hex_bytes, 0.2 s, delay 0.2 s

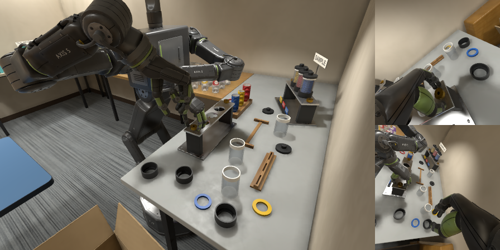R -46 211 417, -1 100 0, 89 0 46, 18, tips 15 30 124, 24 63 125, 6 63 125, -10 40 66, -21 39 60. L 1 424 676, 0 100 0, -83 0 55, 39, tips 15 -19 124, 24 -74 125, 6 -74 125, -10 -40 66, -22 -39 60. Base. Camera 573, -3 53 85, 100 6 0

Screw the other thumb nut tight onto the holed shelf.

800800800800800800D108008008008008008008008008008008008008008008007FA7FE801800800800AAD7FB7BE80180083F800800841801800800800800800800800800800
